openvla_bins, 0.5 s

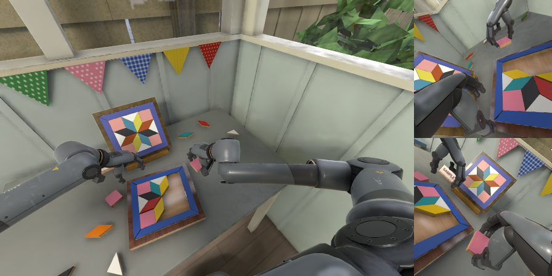R -39 106 668, -10 64 76, -68 -61 42, 47, tips 17 14 124, 26 78 125, 6 78 124, -13 41 61. L -301 141 630, -1 73 68, -58 55 -60, 66, tips 17 -5 123, 27 -88 125, 6 -89 125, -13 -40 66. Base. Camera 625, 0 -72 -69

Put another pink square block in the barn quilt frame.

60 153 108 139 169 175 85 128 128 128 128 128 128 128 128 128 128 128 128 128 128 128 128 128 128 176 128 128 128 128 128 128 128 128 128 128 128 128 128 128 128
